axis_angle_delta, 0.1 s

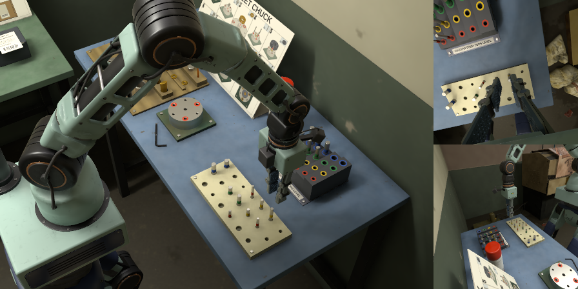R 459 -132 102, 2 1 -100, 0 -100 -1, 22. Base. Camera -52 -704 1080, 35 58 -74, 85 -52 -1

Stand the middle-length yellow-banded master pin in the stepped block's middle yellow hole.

position: -1.3 -0.5 -3.0; rotation: -0.13 0.99 0.02 0.4
base: 0.0 0.0 0.0
